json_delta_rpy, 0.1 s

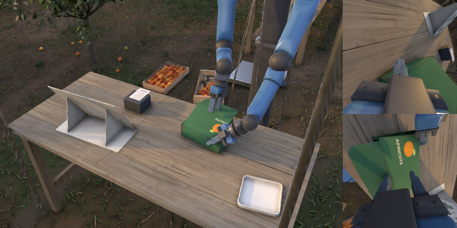R 530 -8 164, 30 -1 -95, 95 -3 30, 53. L 673 58 71, 36 -68 -65, -46 -73 51, 0. Base. Camera 1661 604 1120, -62 -49 -61, -60 80 -3

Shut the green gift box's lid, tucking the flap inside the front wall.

{"right": {"position": {"x": 4.7, "y": -0.8, "z": -5.9}, "rotation": {"roll": 0.3, "pitch": 2.3, "yaw": 0.1}, "grip": 0.56}}
